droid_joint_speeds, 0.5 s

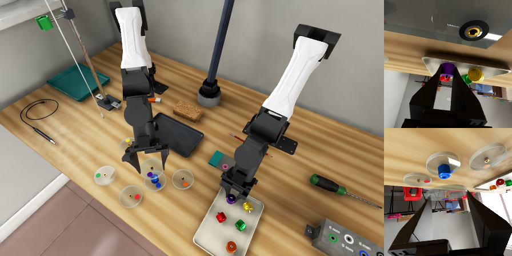R joints 43 24 94 19 91 0, 431 43 77, 51 46 -73, -67 74 0, 68. L joints 4 -15 149 6 91 1, 355 283 19, 65 -2 -76, 4 100 0, 24. Camera 618 312 634, -53 -35 -77, -54 84 -1

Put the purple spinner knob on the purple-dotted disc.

[-0.06, -0.55, 0.88, -0.33, -0.01, 0.00, 0.22, 0.00, 0.00, 0.00, 0.00, 0.00, 0.00, 0.82]
